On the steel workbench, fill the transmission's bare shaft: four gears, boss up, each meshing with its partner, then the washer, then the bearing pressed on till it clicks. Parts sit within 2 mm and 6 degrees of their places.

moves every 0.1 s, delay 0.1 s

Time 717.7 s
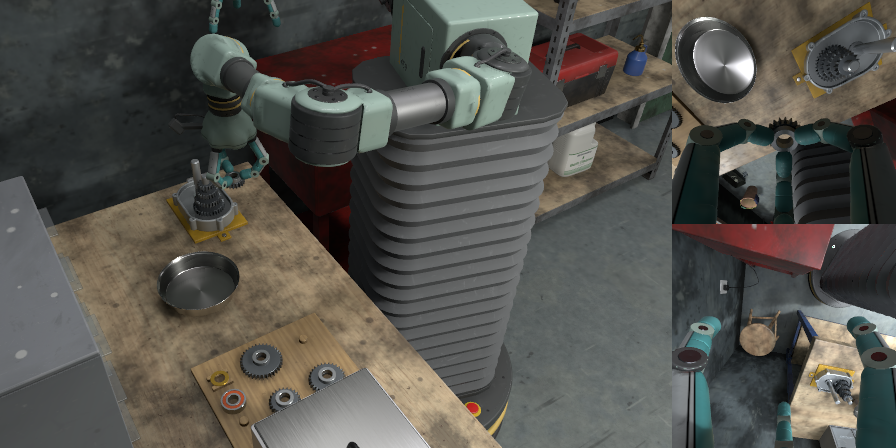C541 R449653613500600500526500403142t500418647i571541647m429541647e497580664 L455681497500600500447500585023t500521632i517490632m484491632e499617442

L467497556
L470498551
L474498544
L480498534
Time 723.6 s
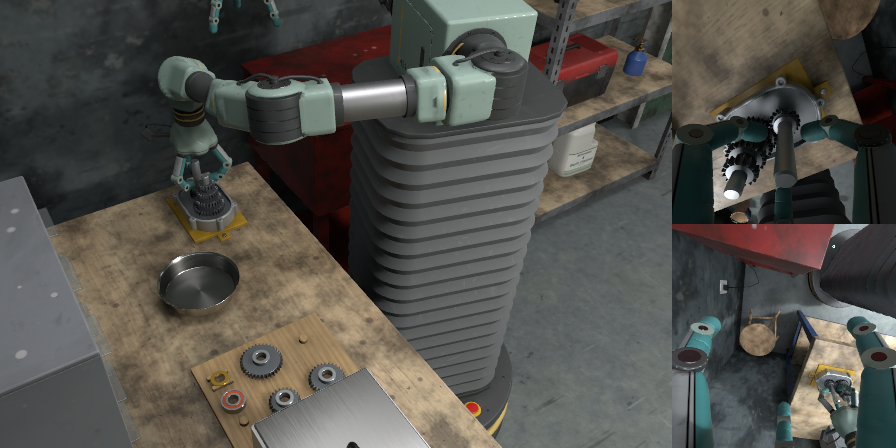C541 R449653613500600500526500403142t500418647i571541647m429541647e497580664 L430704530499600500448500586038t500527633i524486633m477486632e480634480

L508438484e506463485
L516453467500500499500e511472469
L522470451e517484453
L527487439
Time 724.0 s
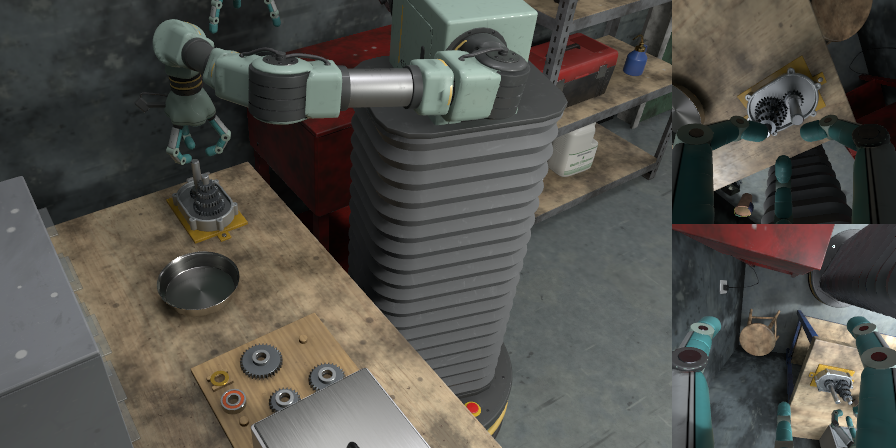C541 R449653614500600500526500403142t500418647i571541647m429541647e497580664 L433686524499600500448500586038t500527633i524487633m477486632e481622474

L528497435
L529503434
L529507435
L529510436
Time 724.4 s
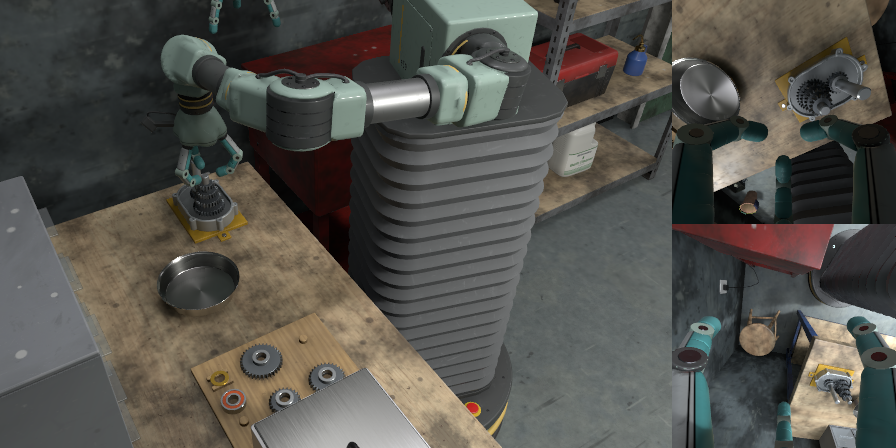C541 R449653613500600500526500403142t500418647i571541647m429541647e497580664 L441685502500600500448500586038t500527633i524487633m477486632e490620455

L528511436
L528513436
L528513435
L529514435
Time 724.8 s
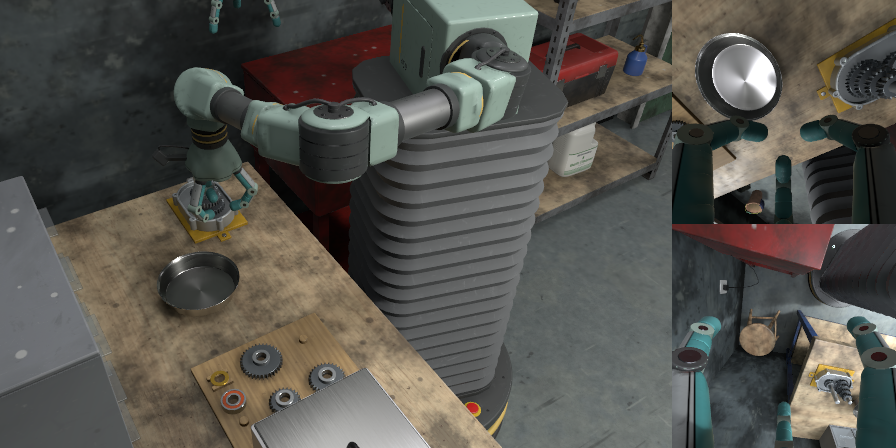C541 R449653613500600500526500403142t500418647i571541647m429541647e497580664 L449689484500600500448500586038t500527633i524487633m477486632e502621438

L529513435500499500500
L529514436
L529514436
L528513436
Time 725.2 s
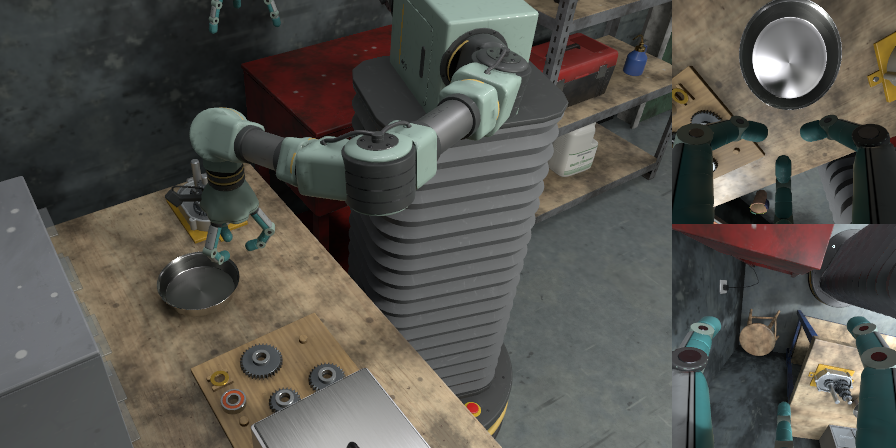C541 R449653613500600500526500403142t500418647i571541647m429541647e497580664 L459694460500600500448500585038t500527633i524487633m477486632e516624424

L528513436
L528513436
L528514436
L528514436
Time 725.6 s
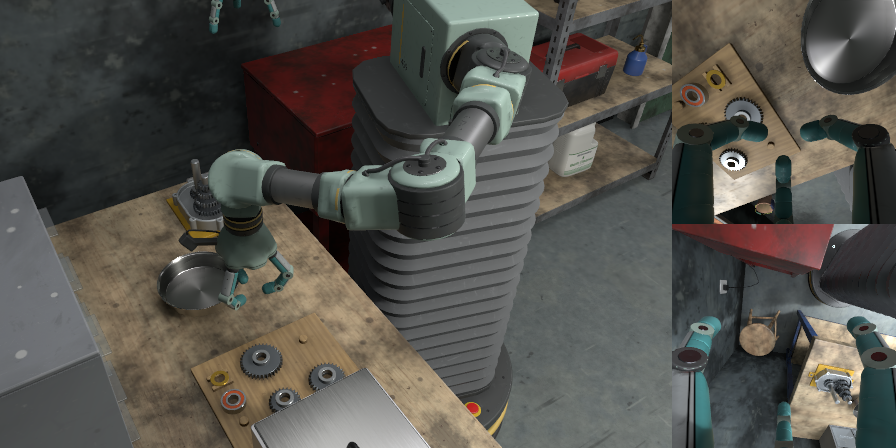C541 R449653613500600500526500403142t500418647i571541647m429541647e497580664 L467699439500600500448500585038t500527633i524487633m477486632e531626415

L528513437
L528513437
L527513439
L524511445
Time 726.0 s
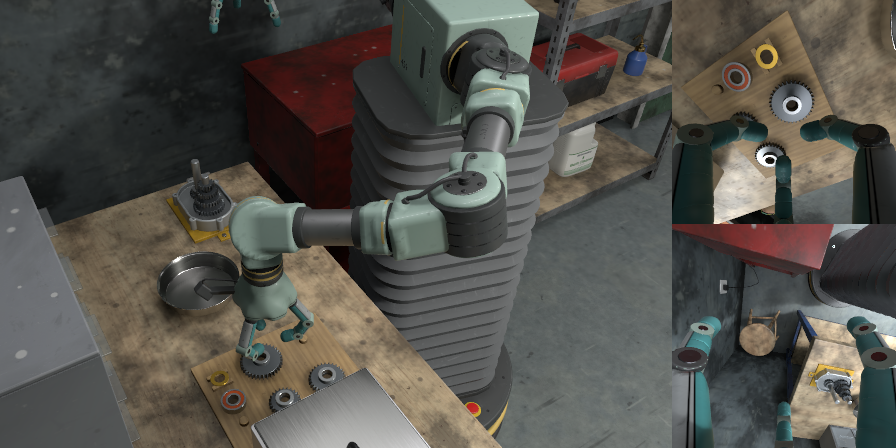C541 R449653613500600500526500403142t500418647i571541647m429541647e497580664 L475703420500600500448500585038t500527633i524487633m477486632e544629411

L520509455
L514505471
hold
hold
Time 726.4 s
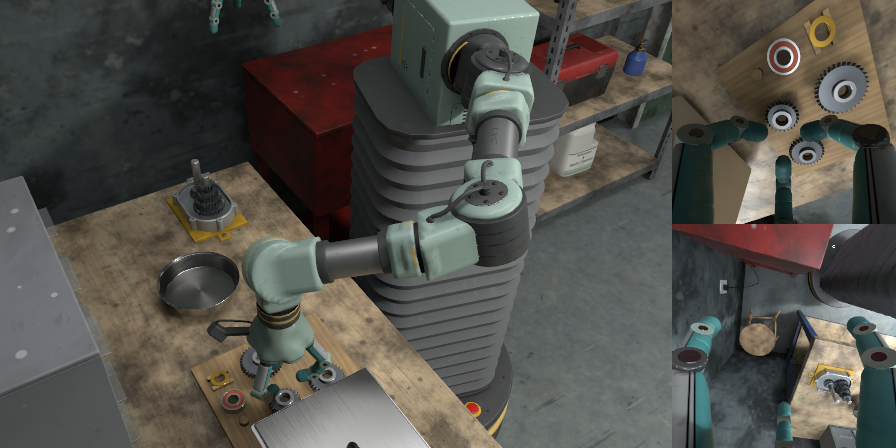C541 R449653613500600500526500403142t500418647i571541647m429541647e497580664 L482707403500600500448500585038t500527633i524487633m477486632e550631409

hold
hold
hold
hold
hold
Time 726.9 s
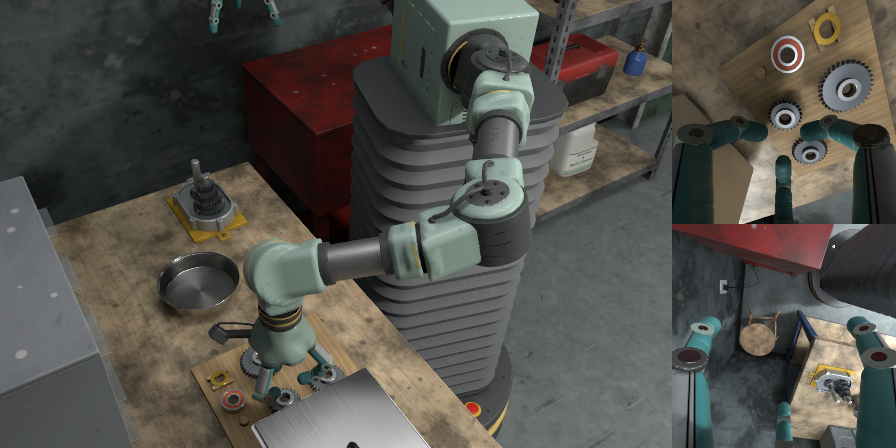C541 R449653613500600500526500403142t500418647i571541647m429541647e497580664 L482707403500600500448500585038t500527633i524487633m477486632e551631409

L500498502
hold
hold
L500498502
hold
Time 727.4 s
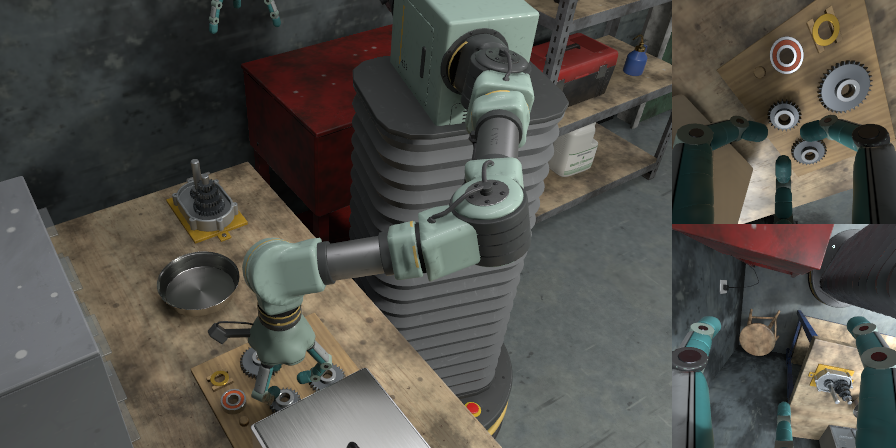C541 R449653613500600500526500403142t500418647i571541647m429541647e497580664 L482707403500600500447500585038t500527633i524487633m477486632e551631409

hold
hold
L501508501
L500517501
L500524501
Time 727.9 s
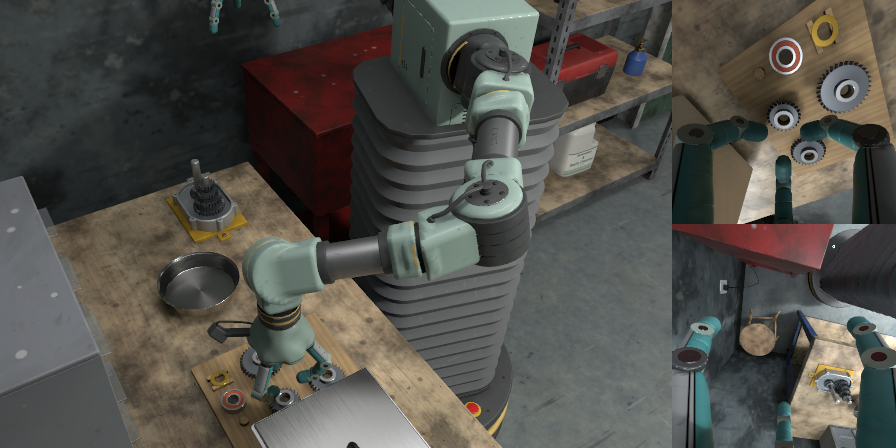C541 R449653613500600500526500403142t500418647i571541647m429541647e497580664 L482707403500600500448500585038t500527633i524487633m477486632e551631409

L500525501
L501522500
L501518500
L501513501
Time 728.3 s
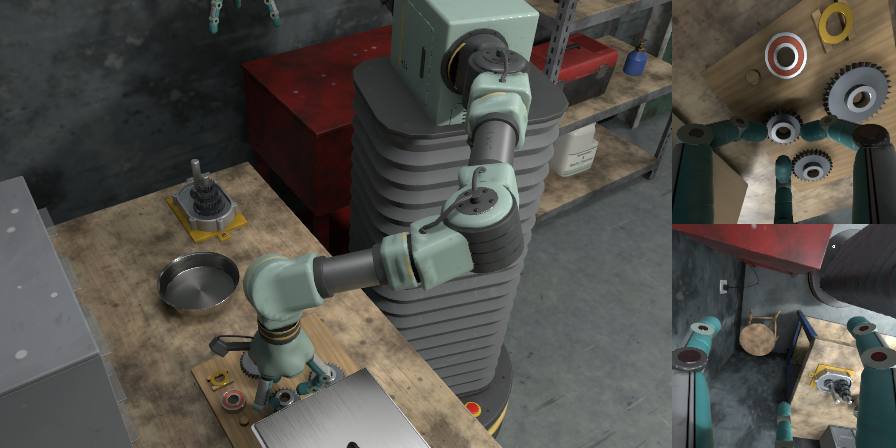C541 R449653613500600500526500403142t500418647i571541647m429541647e497580664 L482715404500600500447500585038t500527633i524487633m477486632e549634409

L501508501500500500500
L501504501
hold
hold
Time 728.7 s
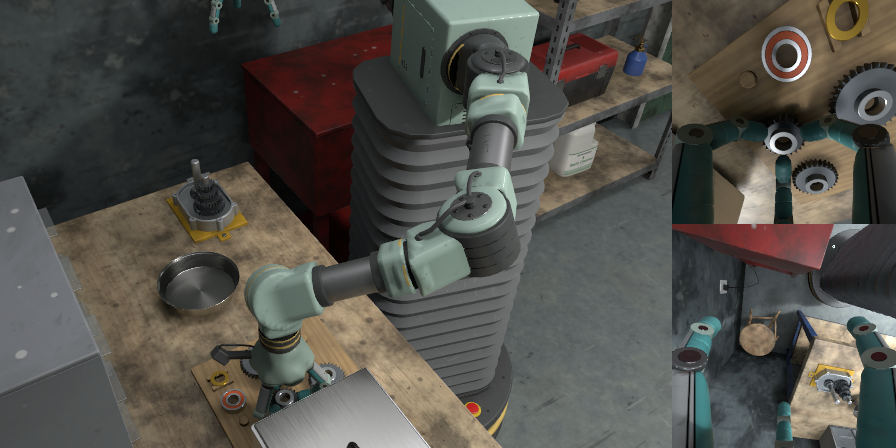C541 R449653613500600500526500403142t500418647i571541647m429541647e497580664 L482720403500600500447500585038t500527633i524487633m477486632e548636410

hold
L502500501t500494500i496502500m504503501
hold
L502500500i496502500m504503500
L501500500t500497500i496502500m504503500
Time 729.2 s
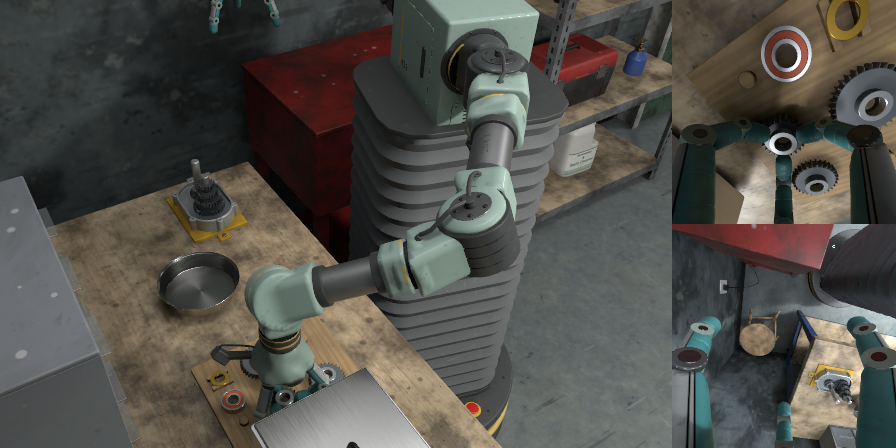C541 R449653613500600500526500403142t500418647i571541647m429541647e497580664 L482720404500600500447500585030t500522633i520488632m480488633e548636410

Lt500498500i496502500m504503500
Lt500502500i500501500m501500500
Lt500494495i490506493m510506493
Lt500486490i480512484m520511484
Lt500480486i474515476m526515476
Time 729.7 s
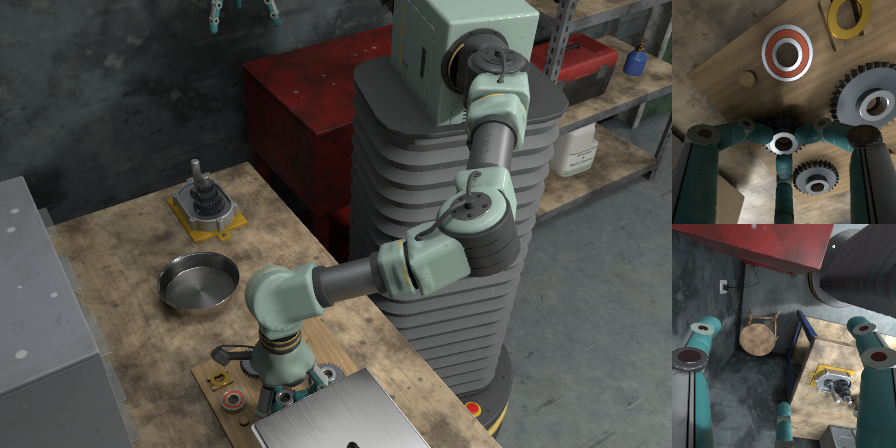C541 R449653613500600500526500403142t500418647i571541647m429541647e497580664 L482720403500600500447500585024t500521631i518490631m483491632e548636410

Li475514478
L501495501m525514478
L501489501
L501479501
L500467502
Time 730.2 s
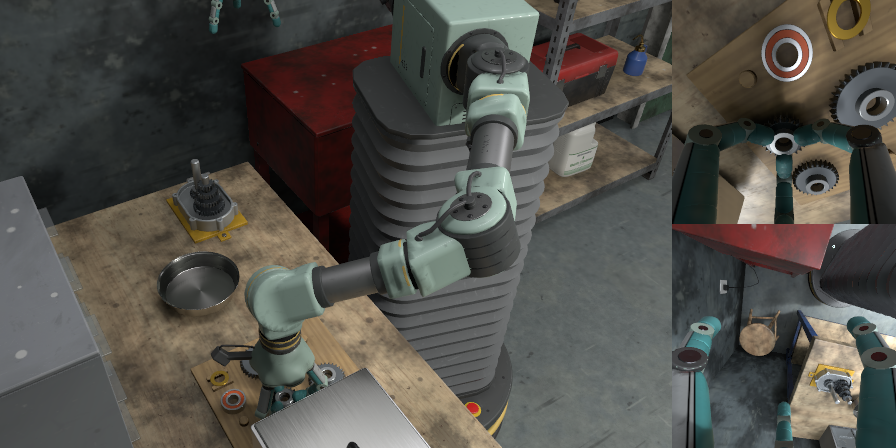C541 R449653613500600500526500403142t500418647i571541647m429541647e497580664 L482719403500600500447500585023t500520631i518490631m483491631e548636410

L497458511
L491452524
L485454539
L479462552
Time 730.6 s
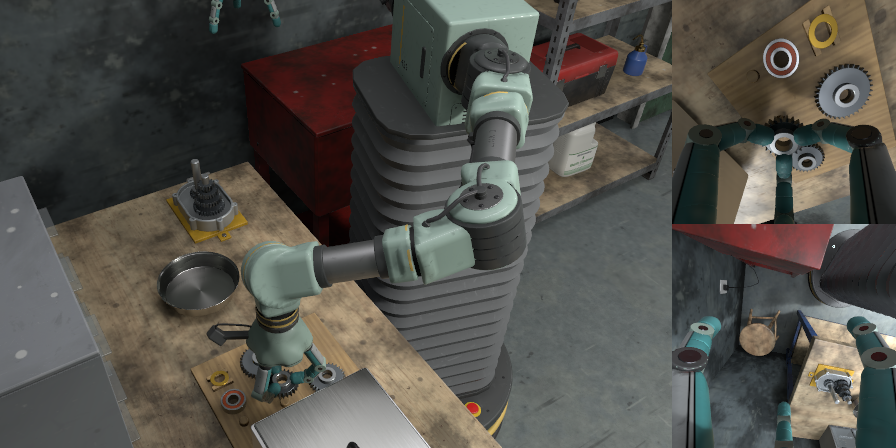C541 R449653613500600500526500403142t500418647i571541647m429541647e497580664 L481708406500600500447500585023t500520631i518490631m483491631e549631409

L475472561
L473480565e462489512
L473484567e460490514
L474485567e457490517
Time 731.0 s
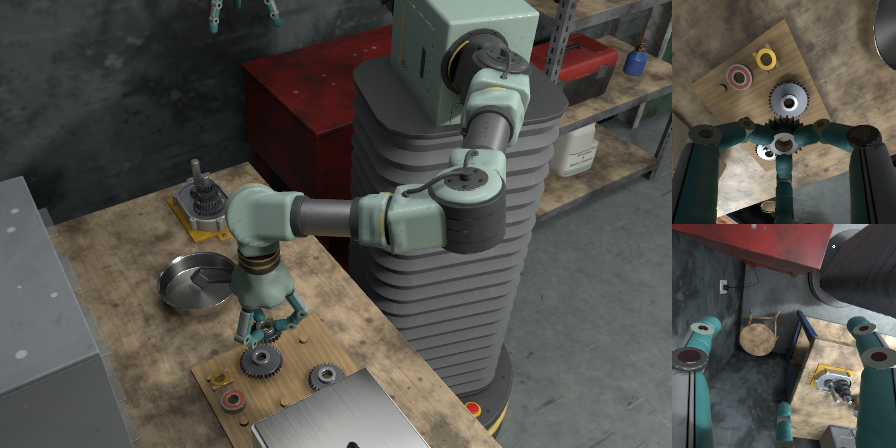C541 R449653613500600500526500403142t500418647i571541647m429541647e497580664 L473698424500600500447500585023t500520631i518490631m483491631e542627411

L474485567
L474486567
L473486567
L473486568
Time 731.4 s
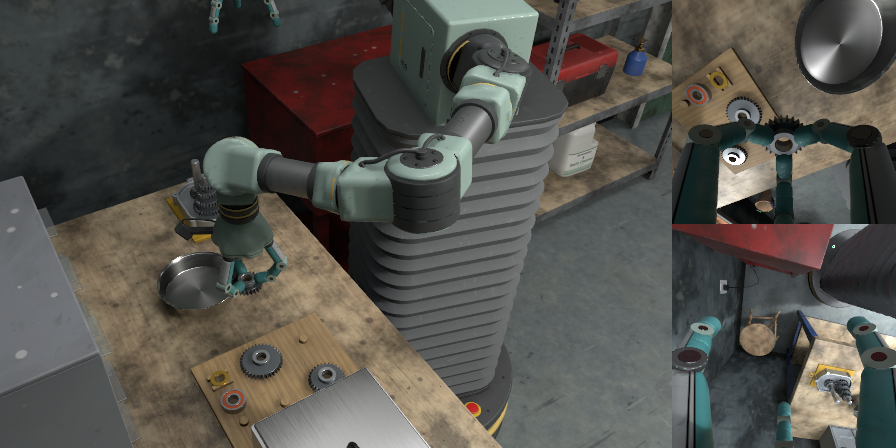C541 R449653613500600500526500403142t500418647i571541647m429541647e497580664 L464693446500600500447500585023t500520631i518490631m484491631e528624417

L473486568
L474487567
L474486567
L474486566
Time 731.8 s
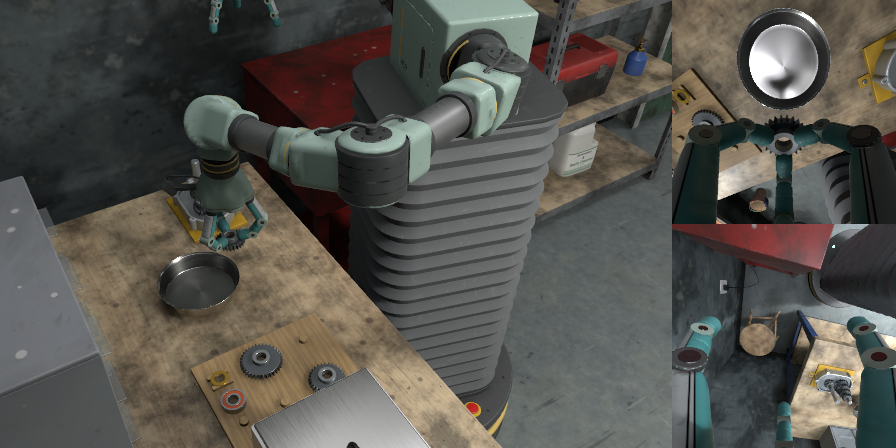C541 R449653613500600500526500403142t500418647i571541647m429541647e497580664 L455689468500600500447500585023t500520631i518490631m484491631e512622428

L473486567
L473487566
L473490567
L473492567
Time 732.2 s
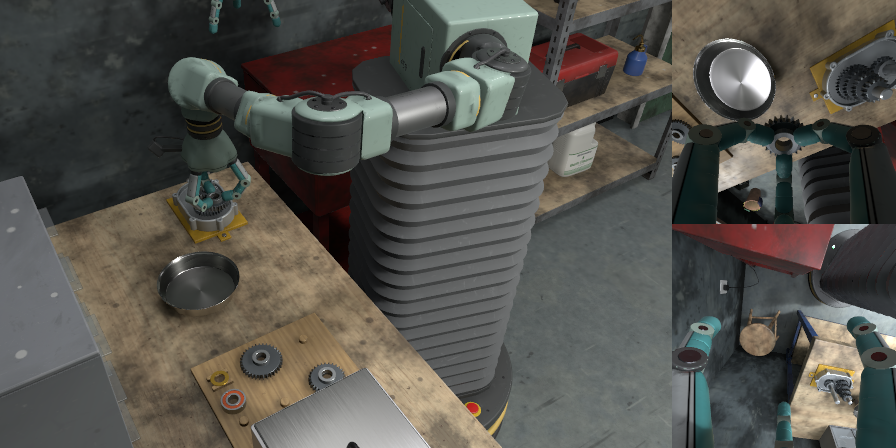C541 R449653613500600500526500403142t500418647i571541647m429541647e497580664 L446686490501600500447501585023t500520631i518490631m484491631e498620443

L474496567
L474499566
L476501562500499501500
L478502556
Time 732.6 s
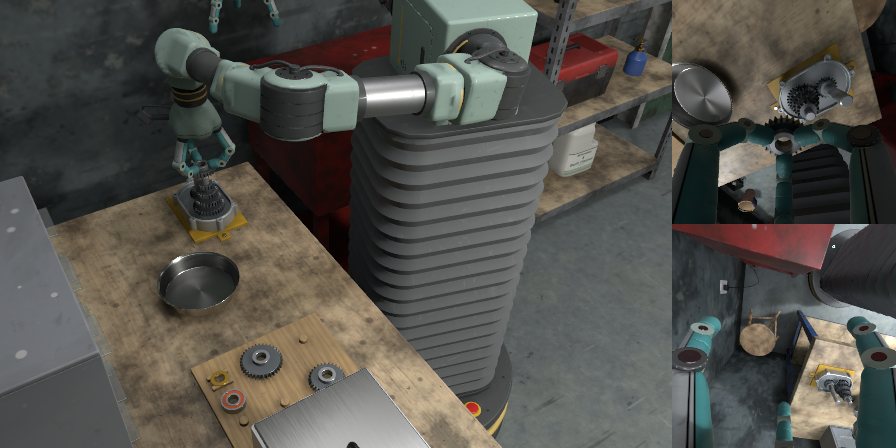C541 R449653613500600500526500403142t500418647i571541647m429541647e497580664 L437684513501600500447501585023t500520631i518490631m484491631e486619463

L484506544
L490512528
L496513513
L499509504
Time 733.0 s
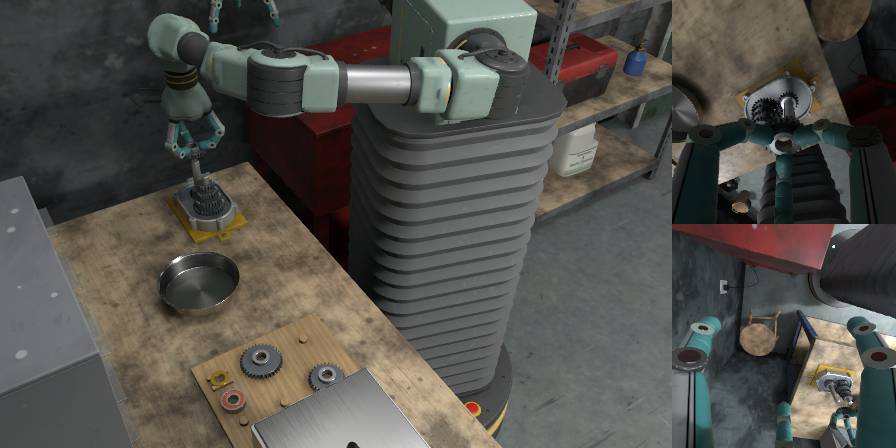C541 R449653614500600500526500403142t500418647i571541647m429541647e497580664 L430686529501600499447501585023t500520631i518490631m484491631e480621479

hold
hold
hold
hold
